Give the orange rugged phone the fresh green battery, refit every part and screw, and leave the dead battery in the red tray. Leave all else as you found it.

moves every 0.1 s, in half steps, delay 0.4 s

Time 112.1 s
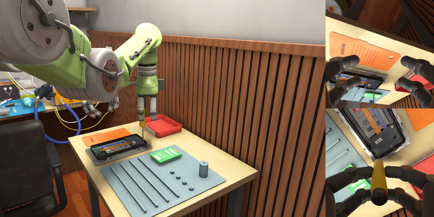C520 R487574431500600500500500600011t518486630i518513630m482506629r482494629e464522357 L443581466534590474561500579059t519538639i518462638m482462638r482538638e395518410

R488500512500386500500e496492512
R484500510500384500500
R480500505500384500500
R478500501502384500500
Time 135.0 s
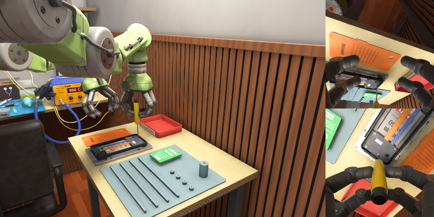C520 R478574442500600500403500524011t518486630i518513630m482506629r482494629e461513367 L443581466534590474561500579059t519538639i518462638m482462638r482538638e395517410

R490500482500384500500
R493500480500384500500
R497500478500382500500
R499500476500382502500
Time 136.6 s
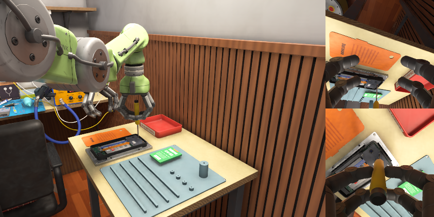C520 R477574433500600500600500501011t518486630i518513630m482506629r482494629e459517358 L443581466534590474561500579059t519538639i518462638m482462638r482538638e395517410

R494492498500528502500
R490496496500554500500
R486496498500582498500
R482498500500602500500
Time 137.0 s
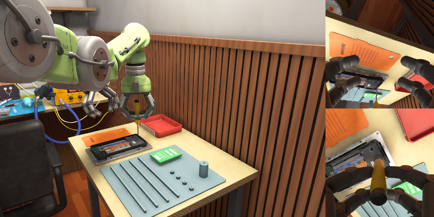C520 R478573433500600500599500511011t518486630i518513630m482506629r482494629e460516358 L443581466534590474561500579059t519538639i518462638m482462638r482538638e395517410

R482496506500612500500
R484498510500616500500
R488498512500616500500
R490498514500616500500
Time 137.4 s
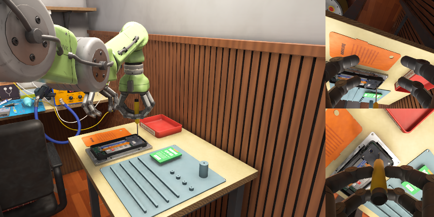C520 R476573433500600500597500474011t518486630i518513630m482506629r482494629e459517358 L443581466534590474561500579059t519538639i518462638m482462638r482538638e395517410

R494496514500616500500
R498496516502614500500
R502498516502614498500
R506498514500616500500
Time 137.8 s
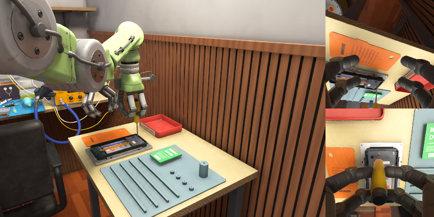C520 R473573435500600499545500411011t518486630i518513630m482506629r482494629e458518360 L443581466534590474561500579059t519538639i518462638m482462638r482538638e395517410

R510498512500616500500
R514496510500616500500
R518496508500616500500
R520496505502616500500
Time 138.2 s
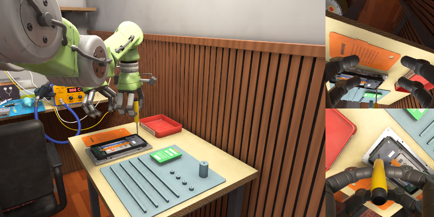C520 R472573439500600500464500407011t518486630i518513630m482506629r482494629e458516363 L443581466534590474561500579059t519538639i518462638m482462638r482538638e395517410

R520498499502616500500
R518498494500614500500
R518496490500616500500
R518496488500616500500
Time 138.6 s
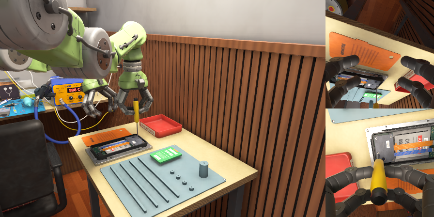C520 R475572442500600500406500466011t518486630i518513630m482506629r482494629e459513367 L443581466534590474561500579059t519538639i518462638m482462638r482538638e395517410

R516498484500616500500
R512498482500612500500
R506498482500594500500
R504498484500570500500
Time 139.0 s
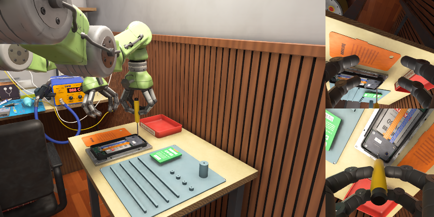C520 R479572442500600500412500548011t518486630i518513630m482506629r482494629e461513367 L443581466534590474561500579059t519538639i518462638m482462638r482538638e395517410

R502498490500540500500
R500498494
hold
hold
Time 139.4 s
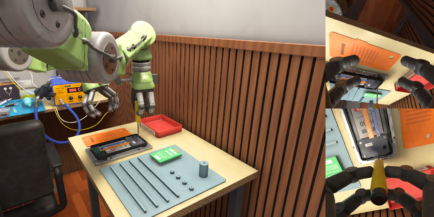C520 R482572440500600500473500596011t518486630i518513630m482506629r482494629e463515364 L443581466534590474561500579059t519538639i518462638m482462638r482538638e395517410

hold
hold
hold
R498500496
R498504496
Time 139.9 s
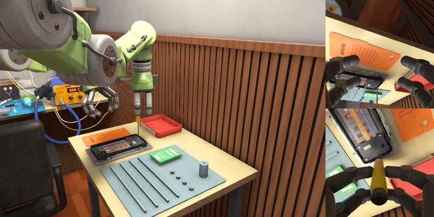C520 R482572439500600500490500599011t518486630i518513630m482506629r482494629e463516364 L443581466534590474561500579059t519538639i518462638m482462638r482538638e395517410

R498506496
hold
R500502496
R500504496
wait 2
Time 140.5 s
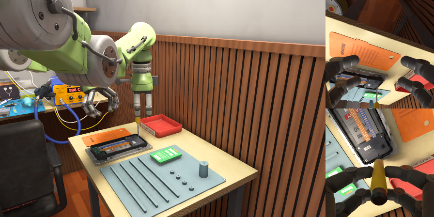C520 R482573439500600500490500599011t518486630i518513630m482506629r482494629e463516364 L443581466534590474561500579059t519538639i518462638m482462638r482538638e395517410

R496500500500474500500
R494500504500444500500
R492500508500414500500
R488500510500394500500
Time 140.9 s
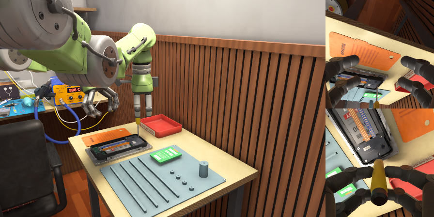C520 R482574439500600500490500599011t518486630i518513630m482506629r482494629e463516364 L443581466534590474561500579059t519538639i518462638m482462638r482538638e395517410

R486500510500384500500
R484500506500384500500
R482500502500382500500
R482500500502382500500
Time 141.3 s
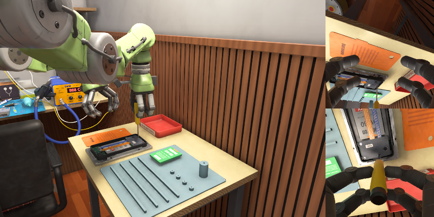C520 R481574440500600500455500589011t518486630i518513630m482506629r482494629e462515365 L443581466534590474561500579059t519538639i518462638m482462638r482538638e395517410

R482500496502382500500
R480500491502382500500
R482500488500382500500e492514490
R486500484500382500500e492516490
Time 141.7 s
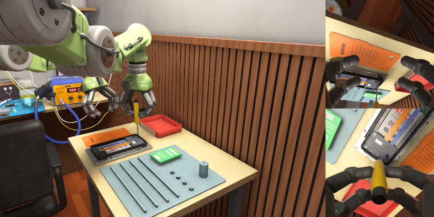C520 R478574442500600499403500525011t518486630i518513630m482506629r482494629e461512367 L443581466534590474561500579059t519538639i518462638m482462638r482538638e395517410

R491500480500382500500e494518486
R493500478500384500500
R497500478500384500500
R499500478500382500500
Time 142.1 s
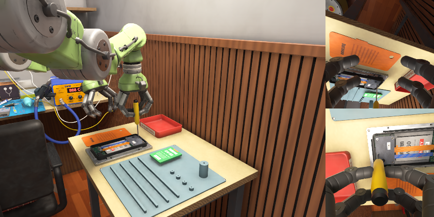C520 R474574441500600500419500442011t518486630i518513630m482506629r482494629e459514365 L443581466534590474561500579059t519538639i518462638m482462638r482538638e395517410

R505500478500382500500
R509500480500382502500
R512500482500382502500
R514500484500382500500
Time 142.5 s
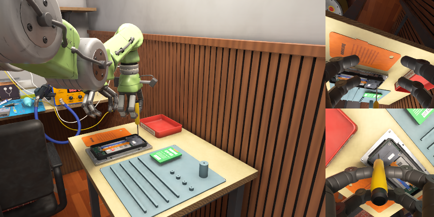C520 R473574437500600500502500400011t518486630i518513630m482506629r482494629e458518361 L443581466534590474561500579059t519538639i518462638m482462638r482538638e395517410

R516500488500382500500
R516500492500386500500
R516500496500404500500
R512500496500430500500
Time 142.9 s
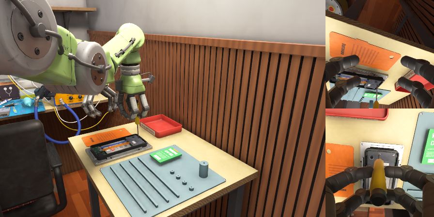C520 R474574434500600500570500429011t518486630i518513630m482506629r482494629e458519359 L443581466534590474561500579059t519538639i518462638m482462638r482538638e395517410

R504496496500470500500
R498494496500502500500
R498492498500512500500
R498490498500510500500
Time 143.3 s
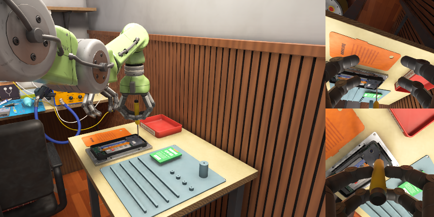C520 R478574433500600500600500501011t518486630i518513630m482506629r482494629e460517358 L443581466534590474561500579059t519538639i518462638m482462638r482538638e395517410

R494492496500528500500
R490496496500554500500
R486498498500582500500
R484498502500602500500
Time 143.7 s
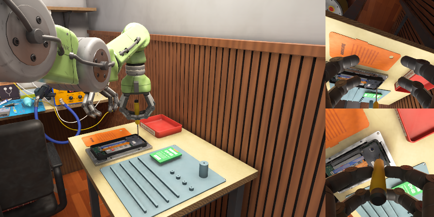C520 R478573433500600500599500511011t518486630i518513630m482506629r482494629e460517358 L443581466534590474561500579059t519538639i518462638m482462638r482538638e395517410

R482498506500612500500
R482498508500616500500
R486496512502616500500
R492498514502616500500
